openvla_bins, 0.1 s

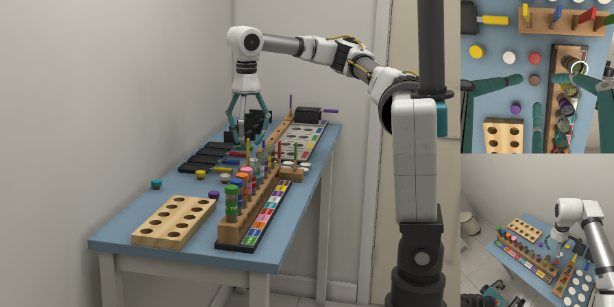R 45 -34 1751, 0 96 29, 73 20 -66, 52, tips 0 -32 200, 28 16 200, -28 16 200. Base. Camera 1467, 0 -96 -29

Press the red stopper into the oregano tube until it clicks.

128 143 137 128 118 124 75 128 128 128 128 128 128 128 128 128 128 128 128
